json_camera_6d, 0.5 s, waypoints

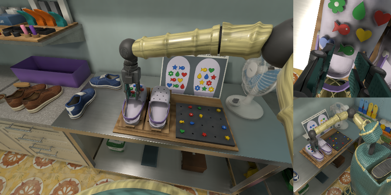R -72 -17 683, -1 78 63, 99 11 -12, 35. Base. Camera 614, 0 -74 -67
{"arm": {"position": [-0.072, -0.017, 0.683], "rotation": [0.160, -0.616, 0.771, 0.987, 0.108, -0.119], "gripper": 0.035}, "base": [0.000, 0.000, 0.000]}

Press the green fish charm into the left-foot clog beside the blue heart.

{"arm": {"position": [-0.072, -0.017, 0.680], "rotation": [0.161, -0.580, 0.799, 0.987, 0.112, -0.117], "gripper": 0.035}, "base": [0.000, 0.000, 0.000]}
